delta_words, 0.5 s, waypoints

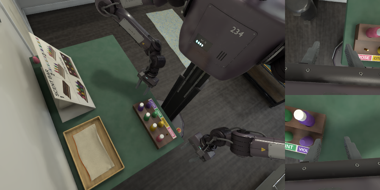R 117 805 478, -26 92 -29, -75 0 67, 50. L 337 766 122, -30 94 -17, -51 0 86, 56. Base. Camera 909, 13 87 48, 99 -15 0

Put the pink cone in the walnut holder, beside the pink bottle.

R left 153 down 1 away 127 tipnear 2 cw 10 tipleft 2 L right 3 down 1 near 8 tipaway 0 B500500500
